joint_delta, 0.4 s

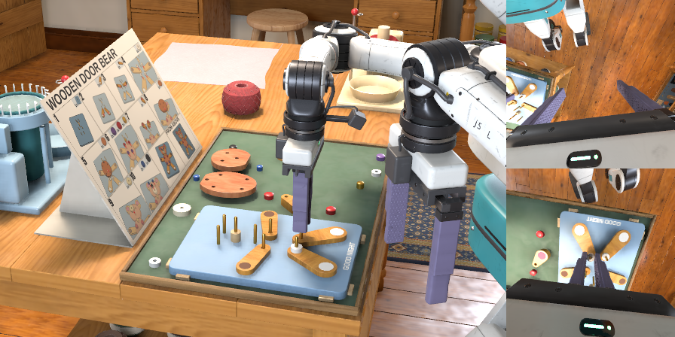R joints 86 49 -79 117 -88 98 -86, 396 -195 868, -1 0 -100, 44 90 0, 18. L joints 115 46 -83 114 117 -105 73, 357 178 1020, 0 0 -100, 0 100 0, 128. Torso joints 269. Camera 750 1000 1601, -19 -87 -45, -98 21 1

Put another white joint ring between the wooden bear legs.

R487502493502485488499482
